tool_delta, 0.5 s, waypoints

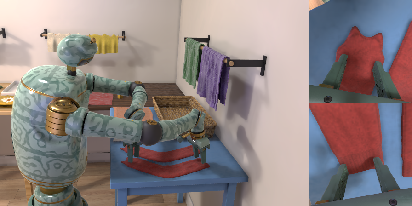R 237 679 1204, 19 98 11, -48 -1 88, 45. L -70 682 1197, -1 100 0, 45 0 89, 45. Base. Camera 715, 1 33 94, 100 -4 0

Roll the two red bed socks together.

R500501505500500500500 L501500504500500501500 B500500500
